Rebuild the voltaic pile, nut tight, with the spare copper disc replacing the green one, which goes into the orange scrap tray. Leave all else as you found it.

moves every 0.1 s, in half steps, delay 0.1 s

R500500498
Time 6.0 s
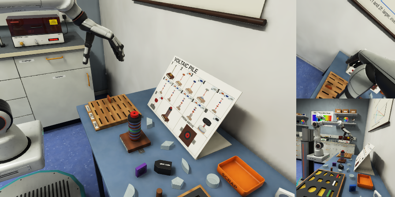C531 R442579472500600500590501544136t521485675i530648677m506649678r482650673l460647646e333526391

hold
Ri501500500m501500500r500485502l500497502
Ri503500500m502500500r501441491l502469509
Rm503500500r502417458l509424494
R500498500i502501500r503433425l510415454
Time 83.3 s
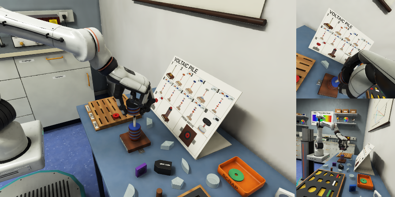C531 R484602399500600499597500525041t521533677i534596678m509595678r485561579l469559572e351525400

R504516502
R500518500
R498520500
R498522500
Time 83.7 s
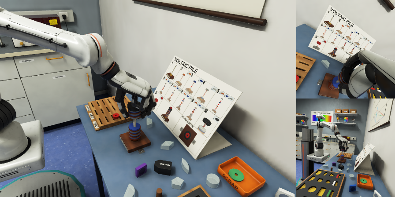C531 R485607399500600499597500525041t521533677i534596678m509595678r485561579l469559572e353525400

R498522500
R498522498
R498528500
R498532500
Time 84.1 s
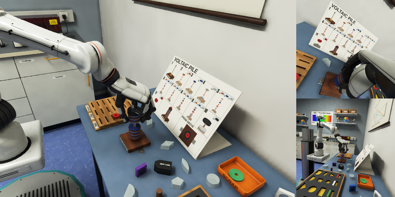C531 R484614399500600500597500525041t521533677i534596678m509595678r485561579l469559572e354525399

R498528500
R498524500
R500512500
hold
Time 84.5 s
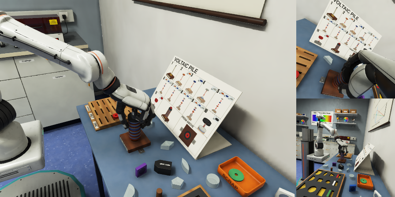C531 R484619399500600499597500525041t521533677i534596678m509595678r485561579l469559572e355525399

R498496500
hold
R498498500t502516496i499492498m500494498
R498500500t501505499i499497499m500498499
Rt500499500i500501500m500501500
Rt500499500i500501500m500501500
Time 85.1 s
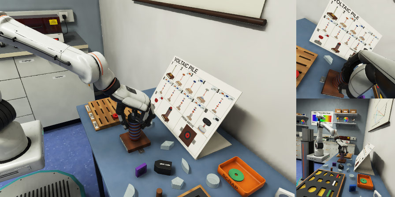C531 R484619399500600499597500525045t522531677i534597678m509597678r485561579l469559572e355525399

Rt500499500i500502500m500502500
Rt500498500i500502500m500502500
Rt500495500i500506500m500507500r500499502l500499502
Rt500493500i500508500m500509500r500500505
R500496500t500496500r500499506l501497507
R500478500t500499500r501495506l501499504
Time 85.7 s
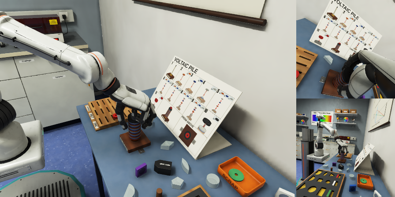C531 R484619399500600500597500525059t521525677i534605678m509605678r485561583l469558574e355525399

R498458500r500496506l501498507
R498436498t500501500r500499506l501499506
R498426500r500501505l501499505
R491434511500498502500r500500503
